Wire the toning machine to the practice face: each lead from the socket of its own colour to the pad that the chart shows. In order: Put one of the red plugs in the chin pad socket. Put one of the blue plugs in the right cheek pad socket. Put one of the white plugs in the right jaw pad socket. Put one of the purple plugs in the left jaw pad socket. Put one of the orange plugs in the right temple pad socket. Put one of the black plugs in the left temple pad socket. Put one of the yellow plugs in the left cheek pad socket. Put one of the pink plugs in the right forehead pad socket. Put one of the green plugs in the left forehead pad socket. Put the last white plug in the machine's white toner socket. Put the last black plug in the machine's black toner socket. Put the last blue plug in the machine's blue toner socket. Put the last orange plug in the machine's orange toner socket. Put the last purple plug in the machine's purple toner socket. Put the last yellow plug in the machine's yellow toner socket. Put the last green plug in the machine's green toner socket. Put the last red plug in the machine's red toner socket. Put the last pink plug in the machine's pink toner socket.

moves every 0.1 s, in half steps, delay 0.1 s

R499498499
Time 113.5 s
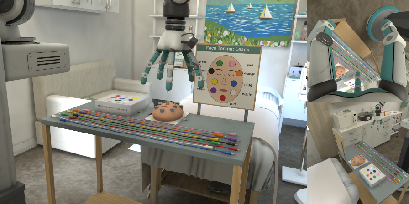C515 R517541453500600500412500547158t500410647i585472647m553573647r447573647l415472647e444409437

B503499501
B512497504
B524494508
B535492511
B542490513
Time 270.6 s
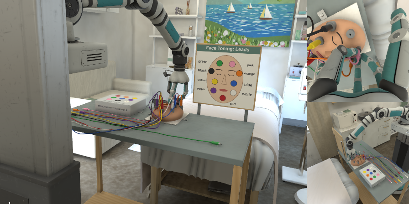C515 R534591595500600500599500484018t500484645i608465633m510515646r490515647l393465633e482472527

Rt500493502i505498496r499501500l496498497
Rt500493502l497499498
R494498497t500493503l498499498
Rt500493503m499500500l499500499
hold
Rt500493503
R494494497t500493504
R494476497
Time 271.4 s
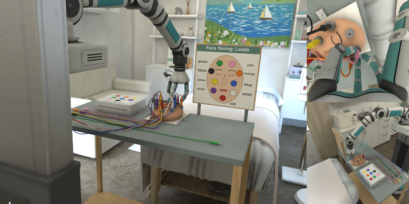C515 R534591595501600500599499484022t500482645i613463629m511516647r488516647l387463629e482472526

R493454496t500493504
R488428486t500493503
R487416471t500501499
R485442438499510501500t500505498
R487476407499526501500t500505498
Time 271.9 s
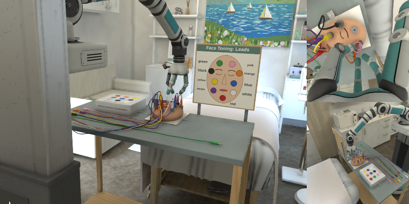C515 R532576591501600501599499483025t500477648i613463629m511516647r488516647l387463629e479454522

R506494387501556501500
R530498379501582501500
R544500373499596501500
R547502373499600501500
R546508375499596501500
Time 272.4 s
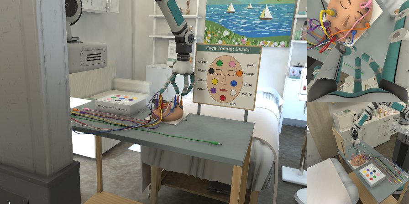C515 R537575559500600501567501426023t500481647i613463629m511516647r488516647l387463629e485441507

R543516375499588501500
R543528378499580499500
R541540379499572499500
R537552383499562499500
R536558388499554499500
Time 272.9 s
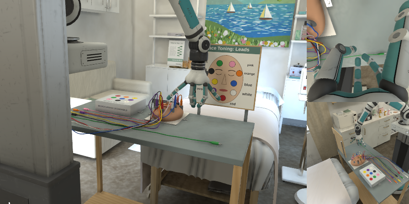C515 R549583526500600501496501400023t500481647i613463629m511516647r488516647l387463629e495441493

R533564393500546500500
R531564402500538500500
R521550426499526499500
R513530454499516499500
R505512480499508499500
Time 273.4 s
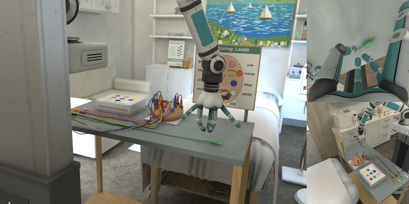C515 R558599501500600501461500408023t500481647i613463629m511516647r488516647l387463629e505451483

R498502493
hold
hold
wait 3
R496498499
hold
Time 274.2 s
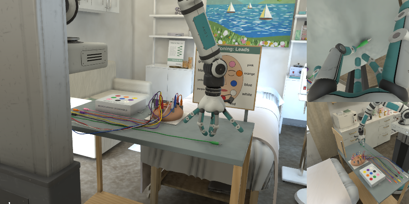C515 R558600500500600500459500409023t500481647i613463629m511516647r488516647l387463629e505451482

R497498500
hold
hold
R511508494
R524520490
R524532490
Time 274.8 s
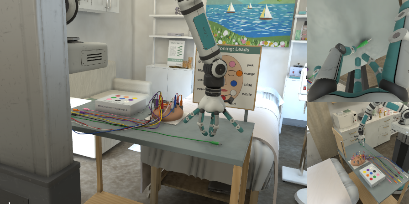C515 R560601499500600500459500409023t500481647i613463629m511516647r488516647l387463629e507454482

R514538494
R504532496
R500520497
hold
hold
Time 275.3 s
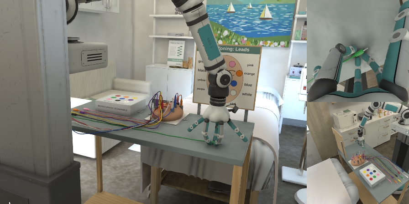C515 R563609498500600500459500409022t500482647i613463629m511516647r489516647l387463629e509461482

Rt500503500m499497500r502497500
Rt500505500m498496500r503496500
Rt500505500m498496500r503496500
Rt500505500m497496500r503496500
R496502499t500505500m497496500r503496500
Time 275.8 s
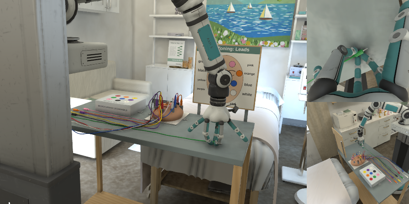C515 R563609498500600500459500409013t500486647i613463629m509512647r491512647l387463629e509461482

Rt500500499m498497500r500499500
Rt500503498m498497498r502497498l501500501
Rt500507495i497501503m497496496r504495496l505502504
Rt500508496i493503506l506502505
Ri493503506m497496497r503496497l506502505
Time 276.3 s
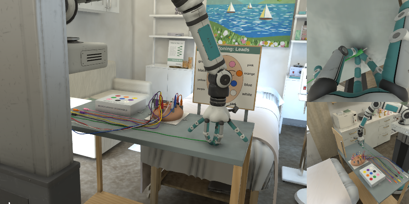C515 R563609498500600500459500409010t500487646i611464631m508510646r493510646l390464632e509461482

Ri494502505l506502505
Ri494502505l506502505
Ri494502504l506502504
R496490499t500509495i495502504m496493496r504493496l506502504
R496468499i497501502l507502504
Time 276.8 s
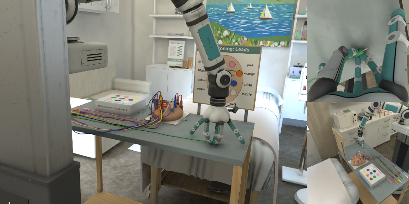C515 R563609498500600500459500409009t500488646i600468640m508511646r493511646l400468639e509460482

R487440507501500501500i496501502l507502504
R471416522503502503500t500510495i499500501l507502504
R450408541506504506500i498501501l506502503
R433412558507504507500i497501502l505502502
R421422568509506508500i498500501r504493496
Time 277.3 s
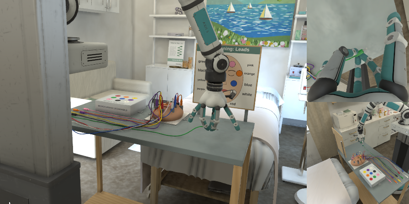C515 R555590505498600503457502410009t500488646i597469642m508511646r493511646l409470644e500442483

R414430572510508510500i498500501
R408438575510510507500
R405448578510510507500
R404462582509510508500
R401474585507512507500
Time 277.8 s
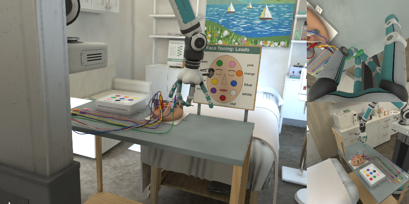C515 R529573528492599513449507414009t500488646i594469643m507511646r493511646l411471645e484428490

R398484585509514505500
R400492584509514505500
R400496584507514504500
R398498585507514504500
R400498587509514505500
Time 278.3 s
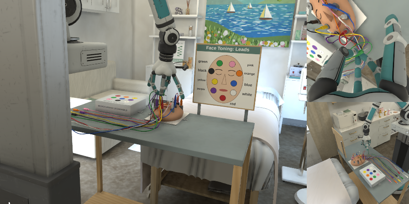C515 R504571550490598519439509421009t500488646i594469643m507511646r493511646l411471645e470423500

R401500585509514505500
R405508581507514504500
R414524572506512503500
R435548556506508503500
R460570536504504501500
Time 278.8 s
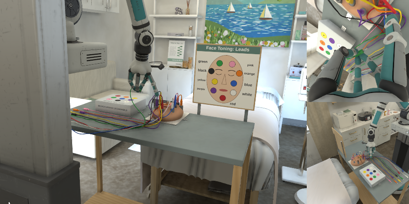C515 R477577573490596526429511430009t500488646i594469643m507511646r493511646l411471645e460427513

R481576517
R492562509
R496538504i499501500r503492496
R497516500
Ri498501501
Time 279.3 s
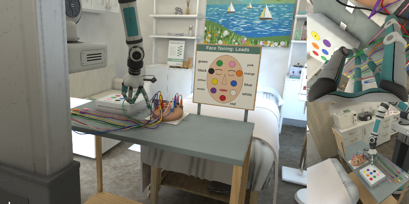C515 R474591576490596527429512431009t500488646i593470643m507511646r492510646l411471645e461438522

Ri497501501
hold
Ri497501501
R503498497
R504498496
hold
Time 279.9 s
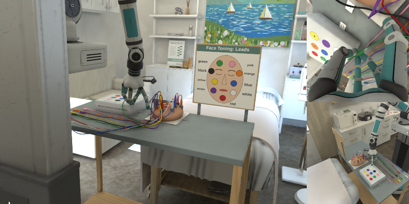C515 R474591576490596527429512431009t500488646i589471645m507511646r492510646l411471645e462438522

hold
hold
R500510500t500508495m497494497r502493496
R500522503t500507496m498495498r502494497
R499524504t500506496r502495497
R497518503t500506497m499496498r501496498l499499500
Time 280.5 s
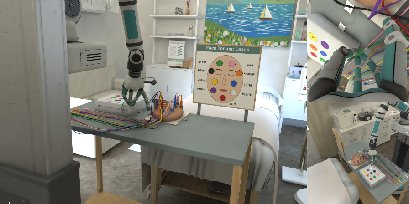C515 R474594577490596527429512431009t500488646i589471645m508511646r492510646l411471645e462441524

R499514501i502499499l498499499
R497518503t500506497i503499499r500496499l497499499
R496520504i504499498m499497499l496499499
R496516504t500506497i503499498r499497499l496499498
Ri503499498m499498499
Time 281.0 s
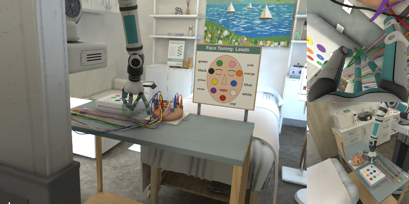C515 R474599578490596527429512431009t500487647i593470643m509510646r493510646l406470643e463445526

Ri503499499l498499499
R499498499m498498498l498499499
Ri501499499l498499499
Ri501500499r499498500
hold
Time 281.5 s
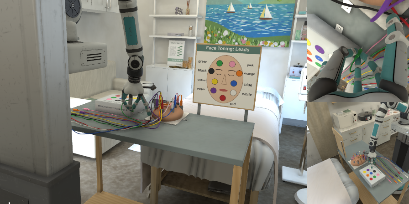C515 R474599578490596527429512431010t500488647i596469642m509510646r493510646l404469642e463445526

hold
hold
hold
hold
Rm496498499l499500499
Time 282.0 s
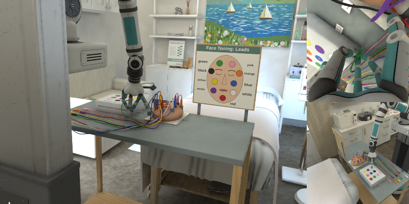C515 R474599578490596527429512431010t500488647i597469641m509510646r492510646l404469642e463445526

hold
hold
hold
R497500500
hold
